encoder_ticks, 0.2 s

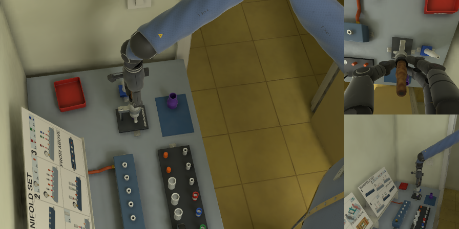R joints 123 12 -144 92 -43 30 -143, 855 -101 968, 0 0 -100, 65 -76 0, 21, tips 0 -25 175, 15 19 178, -15 17 177. Torso joints 688. Base. Camera 364 720 2558, 19 -45 -87, -88 -47 5
3446,2181,407,3092,1563,2394,417,21,0,-25,175,15,19,178,-15,17,177,688,0,0,2048

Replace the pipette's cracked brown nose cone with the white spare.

3445,2180,406,3092,1562,2395,410,6,0,2,163,15,-5,167,-15,-3,168,688,0,0,2048
